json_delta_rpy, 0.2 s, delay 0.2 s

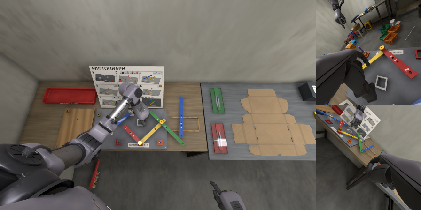R 251 -269 166, 0 0 -100, 70 71 0, 0, tips 33 78 95, 26 110 121, 5 40 64, -11 37 59, -27 36 54. L 357 263 81, -5 1 -100, 24 97 0, 34, tips 15 -13 112, 24 -82 118, 5 -43 74, -11 -40 66, -27 -38 59. Base. Head 35 68. Camera 207 33 939, 31 22 -93, 57 -82 0

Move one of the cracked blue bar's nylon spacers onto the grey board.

{"left": {"position": {"x": 4.5, "y": 29.2, "z": -8.1}, "rotation": {"roll": -0.2, "pitch": -0.6, "yaw": 0.8}, "grip": 0.16, "thumb": {"thumb_x": 0.5, "thumb_y": -4.5, "thumb_z": -1.4}, "index": {"index_x": 0.1, "index_y": 5.0, "index_z": -1.6}, "ring": {"ring_x": 0.0, "ring_y": 0.4, "ring_z": -1.0}}}
